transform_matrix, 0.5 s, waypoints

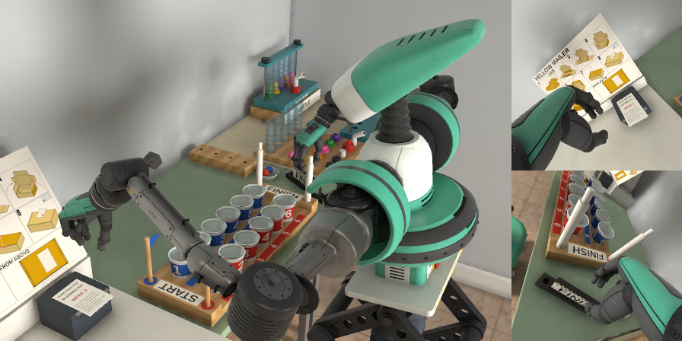R 426 -441 91, 0 1 -100, 46 89 1, 34, tips 15 22 124, 24 71 126, 6 71 125, -10 40 66, -21 39 60. L 491 435 311, 5 0 -100, -100 -1 -5, 28, tips 15 -25 124, 24 -68 125, 6 -69 125, -10 -40 66, -21 -39 59. Base. Camera -240 1103 998, 42 -76 -49, -87 -50 2
right matrix: -0.885 0.465 0.002 0.426 0.465 0.885 0.005 -0.441 0.001 0.005 -1.000 0.091; gripper: 0.034; thumb: 0.015 0.022 0.124; index: 0.024 0.071 0.126; middle: 0.006 0.071 0.125; ring: -0.010 0.040 0.066; little: -0.021 0.039 0.060
left matrix: 0.013 -0.999 0.053 0.491 -1.000 -0.013 0.004 0.435 -0.003 -0.053 -0.999 0.311; gripper: 0.028; thumb: 0.015 -0.025 0.124; index: 0.024 -0.068 0.125; middle: 0.006 -0.069 0.125; ring: -0.010 -0.040 0.066; little: -0.021 -0.039 0.059
base: 0.000 0.000 0.000

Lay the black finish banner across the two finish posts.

right matrix: -0.879 0.477 0.010 0.427 0.477 0.879 0.010 -0.442 -0.004 0.013 -1.000 0.055; thumb: 0.015 0.023 0.124; little: -0.021 0.039 0.059
left matrix: 0.014 -0.999 0.053 0.491 -1.000 -0.013 0.004 0.435 -0.003 -0.053 -0.999 0.311; ring: -0.010 -0.041 0.065; little: -0.022 -0.040 0.058
